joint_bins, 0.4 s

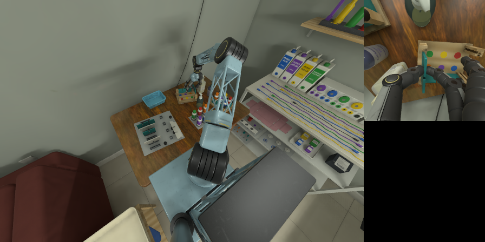R joints 53 62 30 73 -32 54 -88, 727 -488 137, 1 1 -100, 33 94 2, 0, tips 0 -11 175, 30 94 176, 0 10 177, -30 94 176. Torso joints 569. Camera -1 163 949, 47 -32 -82, -56 -83 0

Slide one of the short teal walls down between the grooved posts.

136 134 136 122 137 133 116 1 128 128 128 128 128 128 128 128 128 128 128 128 128
